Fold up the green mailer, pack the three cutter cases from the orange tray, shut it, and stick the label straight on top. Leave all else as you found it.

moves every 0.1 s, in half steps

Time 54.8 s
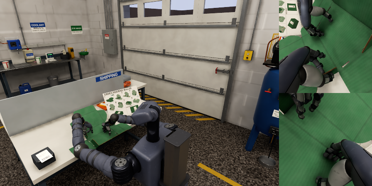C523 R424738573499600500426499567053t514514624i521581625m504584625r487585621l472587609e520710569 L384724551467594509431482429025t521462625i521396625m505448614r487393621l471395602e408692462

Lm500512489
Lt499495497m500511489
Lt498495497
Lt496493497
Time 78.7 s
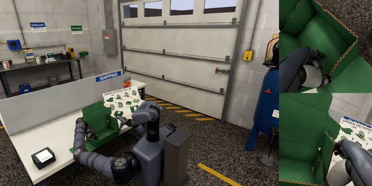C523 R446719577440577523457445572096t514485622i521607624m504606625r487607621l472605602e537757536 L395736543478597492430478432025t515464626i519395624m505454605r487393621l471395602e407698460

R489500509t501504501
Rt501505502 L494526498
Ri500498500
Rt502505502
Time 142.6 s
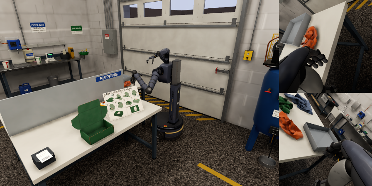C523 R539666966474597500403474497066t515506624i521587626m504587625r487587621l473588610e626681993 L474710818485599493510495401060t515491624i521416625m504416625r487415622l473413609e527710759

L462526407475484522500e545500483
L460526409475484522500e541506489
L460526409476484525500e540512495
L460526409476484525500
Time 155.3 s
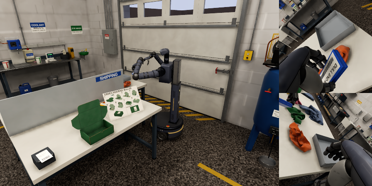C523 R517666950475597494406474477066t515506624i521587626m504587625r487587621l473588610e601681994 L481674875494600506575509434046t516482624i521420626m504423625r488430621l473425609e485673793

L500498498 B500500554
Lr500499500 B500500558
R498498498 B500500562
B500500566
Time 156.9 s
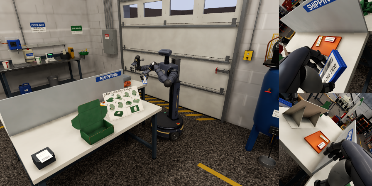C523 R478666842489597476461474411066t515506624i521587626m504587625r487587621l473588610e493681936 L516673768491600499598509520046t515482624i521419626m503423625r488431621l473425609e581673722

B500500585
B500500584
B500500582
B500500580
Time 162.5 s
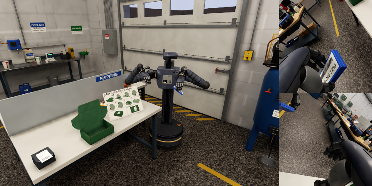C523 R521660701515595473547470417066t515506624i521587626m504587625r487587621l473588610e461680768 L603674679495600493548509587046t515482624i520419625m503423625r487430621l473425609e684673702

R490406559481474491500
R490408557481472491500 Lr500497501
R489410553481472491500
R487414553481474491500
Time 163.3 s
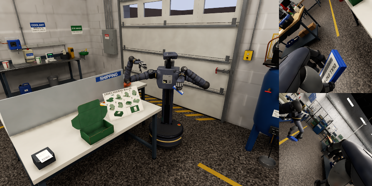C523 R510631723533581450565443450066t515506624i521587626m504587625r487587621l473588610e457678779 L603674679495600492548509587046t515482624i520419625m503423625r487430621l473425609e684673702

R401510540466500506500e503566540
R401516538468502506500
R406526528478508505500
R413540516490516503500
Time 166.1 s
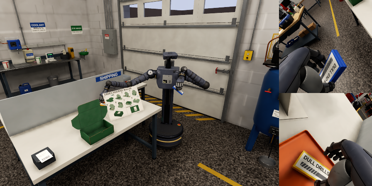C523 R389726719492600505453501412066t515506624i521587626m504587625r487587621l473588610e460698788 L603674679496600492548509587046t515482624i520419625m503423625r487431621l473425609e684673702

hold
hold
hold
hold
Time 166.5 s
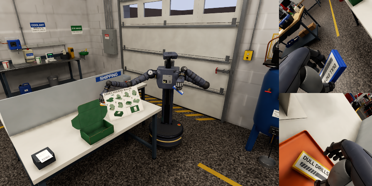C523 R389725719491599505453500412066t515506624i521587626m504587625r487587621l473588610e460698788 L603674679496600492548509587046t515482624i520419625m503423625r487431621l473425609e684673702

hold
R500498498
hold
hold
hold
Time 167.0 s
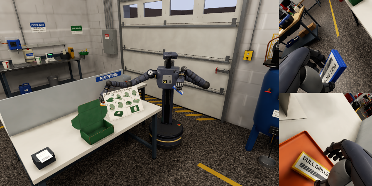C523 R389725719491599505453500412066t515506624i521587626m504587625r487587621l473588610e460698788 L603674679496600492548509587046t515482624i520419625m503423625r487431621l473425609e684673702

R502522502498502494500
R502542504495504490500
R500546502495504492500
R500538502
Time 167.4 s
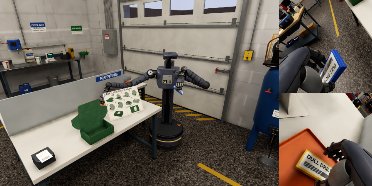C523 R389732719496600502451500413066t515506624i521587626m504587625r487587621l473588610e461700788 L603674679496600492548509587046t515482624i520419625m503423625r487431621l473425609e684673702

R502532500 Lt503459485
R500524500
R500514502
hold
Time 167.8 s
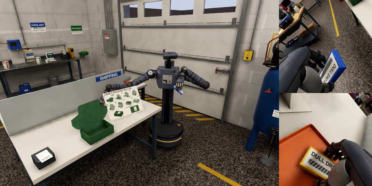C523 R390737719497600502451500413066t515506624i521587626m504587625r487587621l473588610e462702788 L603674679495600492548509587046t513482624i520419625m503423625r487431621l473425609e684673702

R500500500
hold
Rt500506500i500496500m500496500r500496500l499499500
Ri500495500m500495500r500495500l499498500
Rt500506500m500495500r500495500l499499499 Lt506459485
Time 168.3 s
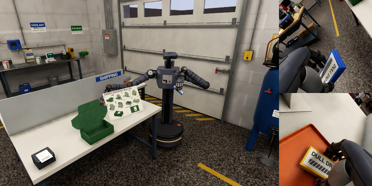C523 R390738719496600502451500413059t515510624i521584626m504584625r487584621l473584610e462703788 L603674679496600492548509587046t513482624i520419625m503423625r487431621l473425609e684673702

Rt500505500i500495500m500495500r500495500l499501499
R500500500500500498500t500505500i500495500m500495500r500495500l499503498
Ri500495500m500495500r500495500l499503498
Rt501507500m500499500r500495500l499508498
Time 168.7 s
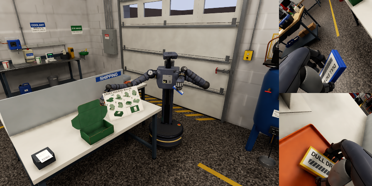C523 R389737719497600502451500413051t515513624i521579626m504579625r487579622l473582611e462702787 L603674679496600492548509587046t514482624i520419625m503423625r487431621l473425609e684673702

Rt502525496i499489499m500495499r500497500l499507498
R500500502t503541488i499480496m501491497r500496499l499504499
Rt503545485i499477495m501488497r501494499
R500496500t503545484i500474494m501486497l500499500
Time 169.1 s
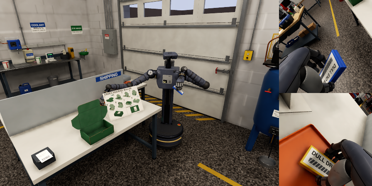C523 R390737719497600502451500413048t516516624i521579626m504579625r487579622l472589609e462702788 L603674679496600492548509587046t514482624i520419625m503423625r487431621l473425609e684673702

R500476500t503544484m500485497
R502450500
R512424503496496502500l500499500
R526410506492490503500
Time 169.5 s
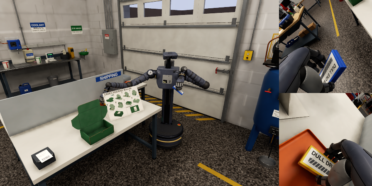C523 R390728719497600501452499412047t516517625i521579626m504579625r488579622l472587609e461700789 L603674679496600492548509587046t514482624i520419625m503423625r487431621l473425609e684673702

R550412509488480503500e500510534
R571420513484472505500
R579426513480468505500l500499500
R579426515480468505500
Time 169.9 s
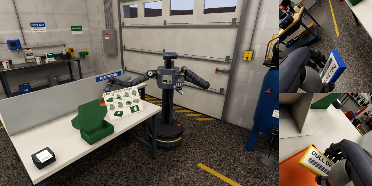C523 R404710721493599488470486406047t516517625i521579626m504579625r488579622l473586610e462704797 L603674679496600492548509587046t514482624i520419625m503423625r487431621l473425609e684673702

R581426513480468505500
R581426513480468505500
R579426513478468505500
R579426513478468505500
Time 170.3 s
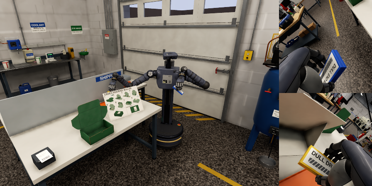C523 R421694723494595471493470405047t516517625i521579626m504579625r488579622l473585610e464708801 L603674679496600492548509587046t514482624i520419625m503423625r487431621l473425609e683673702

R579426513480468505500t501544483l500499500
R577426513480466505500
R577426513480466505500
R577426513478468505500
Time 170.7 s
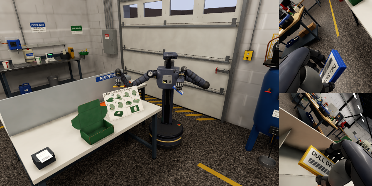C523 R439677725498590456518457412047t515517624i521579626m504579626r488579622l473584610e464708799 L603674679496600492548509587046t514482624i520419625m503423625r487431621l473425609e683673702

R579426513478468505500
R579426511480468505500
R577426511480468505500 Lt506459485
R575426513478468505500
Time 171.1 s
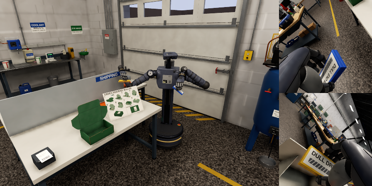C523 R456661727506582443539445426047t515517624i521579626m504579626r488579622l473584610e463706795 L603674679496600492548509587046t514482624i520419625m503423625r487431621l473425609e684673702

R575426513478468505500
R577426511480468505500
R577426511480468505500
R577428511480468505500e492468463
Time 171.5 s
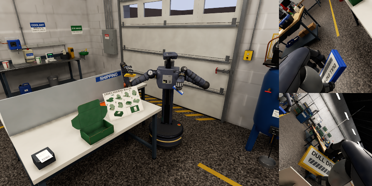C523 R473645730518573433558438447047t515517624i521579626m504579626r488579622l473584610e461700789 L603674679496600492548509587046t515482624i520419625m503423625r487431621l473425609e684673702

R578430509482470505500e492464465
R580438501488472503500
R589458484508482499500
R598478466526494494500
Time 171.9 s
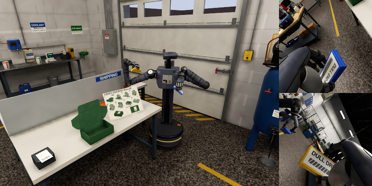C523 R492632729529570434568437462047t515517624i521579626m504579626r488579622l473584610e458689784 L603674679496600492548509587046t515482624i520419625m503423625r487431621l473425609e684673702

R601488458535500492500
R601490458537500490500e496436462
R591498458535504492500e508448442
R577510457530510494500
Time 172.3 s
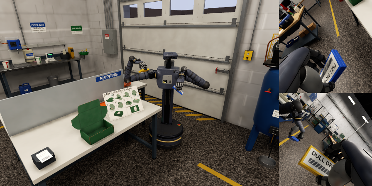C523 R514631721532583455564446446047t515517624i521579626m504579626r488579622l473584610e457675777 L603674679496600492548509587046t515482624i520419625m503423625r487431621l473425609e684673702

R553532461524520498500
R530552466520528503500
R518558467520534505500
R516560467518534505500
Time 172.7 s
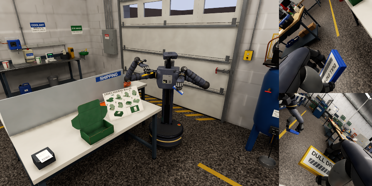C523 R521640714525590464555456429047t515517624i521579626m504579626r488579622l473584610e458672773 L603674679496600492548509587046t515482624i520419625m503423625r487431621l473425609e684673702

R520560465518532505500
R520560465518532505500
R518558467518532507500
R518558467520532507500
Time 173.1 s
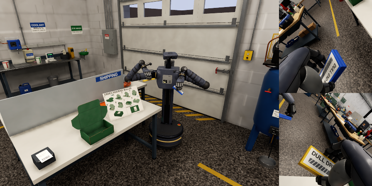C523 R525653707514595473536470412047t515517624i521579626m504579626r488579622l473584610e460672768 L603674679496600492548509587046t515482624i520419625m503423625r487431621l473425609e684673702

R518558467520534505500
R520560465518534505500
R520560465518532507500
R518556469518530507500
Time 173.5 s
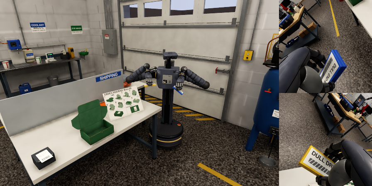C523 R529669699503599487511487401047t515517624i521579626m504579626r488579622l473584610e466671757 L603674679496600492548509587046t515482624i520419625m503423625r487431621l473425609e684673702

R509532483510518505500
R502508494
R500498502500500500500
hold
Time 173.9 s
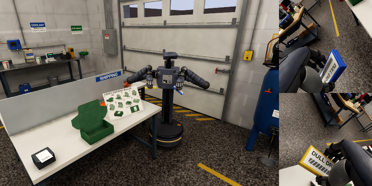C523 R530673696500600491503491400047t515517624i521579626m504579626r488579622l473584610e468671753 L603674679496600492548509587046t515482624i520419625m503423625r487431621l473425609e684673702

hold
hold
R500500502
hold
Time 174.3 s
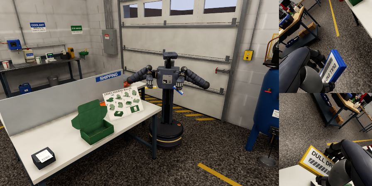C523 R530673696500600491503491400047t515517624i521579626m504579626r488579622l473584610e468671753 L603674679495600492548509587046t515482624i520419625m503423625r487431621l473425609e684673702

hold
hold
Lt504459485
B493500501
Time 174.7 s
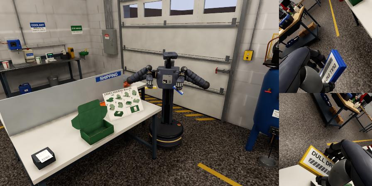C523 R530673696500600491503491400047t515517624i521579626m504579626r488579622l473584610e468671754 L603674679496600492548509587046t515482624i520419625m503423625r487431621l473425609e684673702

B480500502
B466500504
B455500506
B447500507
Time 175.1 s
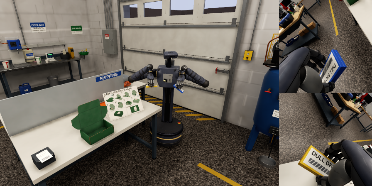C523 R535673712500600491504491400047t515517624i521579626m504579626r488579622l473584610e472671766 L608674695496600492547509588046t515482624i520419625m503423625r487431621l473425609e687673715

B442499507
B440499507
B441499506
B446500504
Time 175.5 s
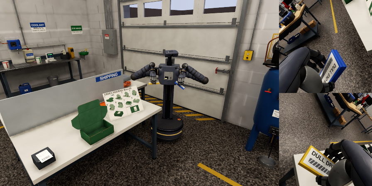C523 R543673736500600491506491401047t515517624i521579626m504579626r488579622l473584610e479671788 L616673721496600492545509589046t515482624i520419625m503423625r487431621l473425609e695673743

B455500503
B466500503
B479500503
R500502494 B492500502
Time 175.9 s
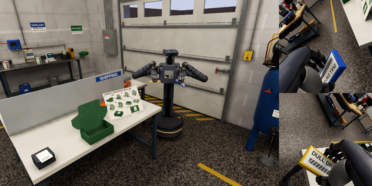C523 R547673748500600491507491401047t515517624i521579626m504579626r488579622l473584610e482671802 L620673734496600492544509589046t515482624i520419625m503423625r487431621l473425609e700673759

B501500506
B505500515
B508500526
R504498500 L504498502 B510500536
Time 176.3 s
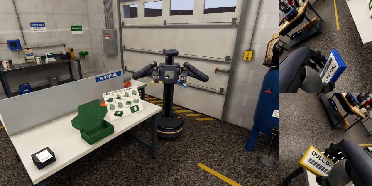C523 R553673742501600491513491401047t515517624i521579626m504579626r488579622l473584610e485671795 L626674732496600492539509592046t515482624i520419625m503423625r487431621l473425609e704673762

B512500546
Rt501544484m501485496r500493499l500499500 B514501554
L502500500 B517501561
R502498500 B519501567
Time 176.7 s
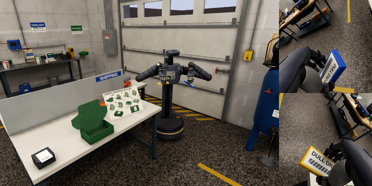C523 R573673728503600492529491405047t514517624i521579626m504579626r487579622l473583610e496671770 L647674731498600491523509597046t515482624i520419625m503423625r487431621l473425609e717673773

R504498500 L502498500 B520501572
B520501576
L502498502 B521501578
B521502579
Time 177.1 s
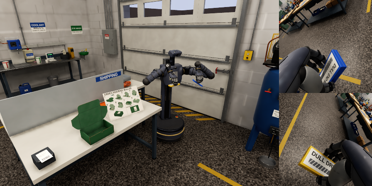C523 R600673716504600492548491413047t514517624i521579626m504579626r487579622l473583610e518671738 L671674734499600491503509600046t515482624i520419625m503423625r487431621l473425609e733673791

B521502579
B521502576
B520501572
B519501567
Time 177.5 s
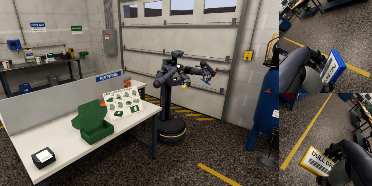C523 R636673709506600494569492428047t514517624i521579626m504579626r487579622l473583610e548671712 L701674745502600491477509597046t515482624i520419625m503423625r487431621l473425609e745673814

Rt503544484r500493499l500499500 B517501562
B515501556
B513501547
B510501537
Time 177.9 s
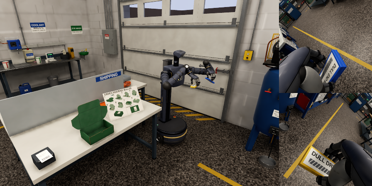C523 R657673709507600495579491439047t514517624i521579626m504579626r487579622l473582610e574671697 L716674755503600492463509592046t515482624i520419625m503423625r487431621l473425609e750673831

R496498500 B507501528
R494498500 L496496500 B505500518
R494498500 L496496498
L496498498 B502500500
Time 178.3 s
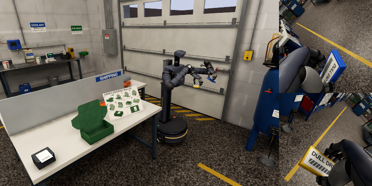C523 R665673710507600495582491444047t514517624i521579626m504579626r487579622l473582610e582671693 L721674758503600492457509590046t515482624i520419625m503423625r487431621l473425609e751673837

B505500497
B509500495
B513500492
B517500490
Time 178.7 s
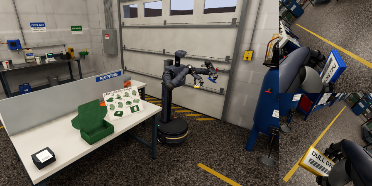C523 R666673706507600495581491443047t514517624i521579626m504579626r487579622l473582610e583671691 L723674754503600492459509591046t515482624i520419625m503423625r487431621l473425609e753673833

B522500488
B525500486
Rt504544484l500499500 B529500484
B533500482
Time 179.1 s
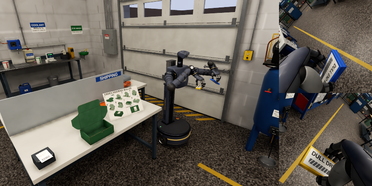C523 R668673695507600494579491439047t515517624i521579626m504579626r487579622l473582610e585671684 L727673740503600492463509592046t515482624i520419625m503423625r487431621l473425609e760673819

B536500480
B539499478
R498500500 B543499477
B547499476
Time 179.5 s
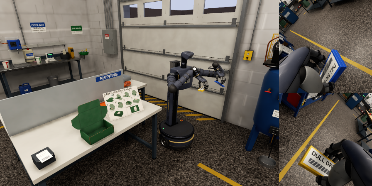C523 R670673680507600494575491435047t515517624i521579626m504579626r487579622l473581610e586671673 L732673722503600491468509594046t515482624i520419625m503423625r487431621l473425609e770673796

B549499475
B552499472
B555499471
B558498470
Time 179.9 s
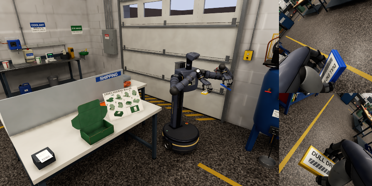C523 R672673655506600493569491428047t515517624i521579626m504579626r487579622l473581610e588671657 L738673691502600491477509597046t515482624i520419625m503423625r487431621l473425609e781673766

B560498468
B563498468
B565498468
B567498466
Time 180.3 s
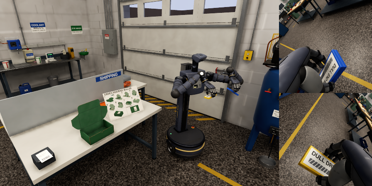C523 R672673631505600493562491422047t515517624i521579626m504579626r487579622l473581610e588671639 L740674661501600491485509599046t515482624i520419625m503423625r487431621l473425609e791673728

B568498465
L498498498 B570497464
B571497463
B572497464
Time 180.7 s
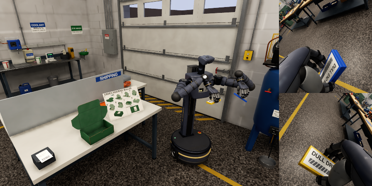C523 R668673598504600492552491415047t515517624i521579626m504579626r487579622l473581610e586671619 L739674618500600491498509600046t515482624i520419625m503423625r487431621l473425609e798673684

B573497464
B575497463
B575497463
B575497463
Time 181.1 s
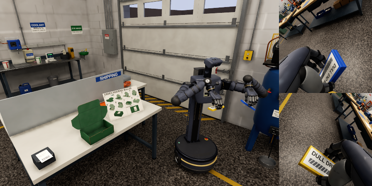C523 R660673567503600492542491409047t515517624i521579626m504579626r487579622l473581610e581671597 L734674579499600491510509599046t515482624i520419625m503423625r487431621l473425609e799673637

B575497462
R498498502 B575497463
B574497463
B573497463
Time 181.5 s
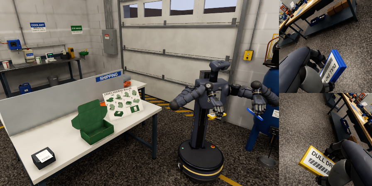C523 R651673540503600492532491406047t515517624i521579626m504579626r487579622l473581610e574671577 L725674545498600491520509598046t515482624i520419625m503423625r487431621l473425609e795673590

B573497463
B572497464
B571497465
B569498466
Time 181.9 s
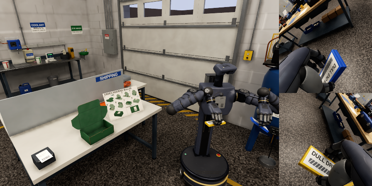C523 R635673509502600492519491402047t515517624i521579626m504579626r487579622l473581610e565671557 L709674504497600492533509594046t515482624i520419625m503423625r487431621l473425609e786673545

B568498467
B566498466
B564498467
B561498469
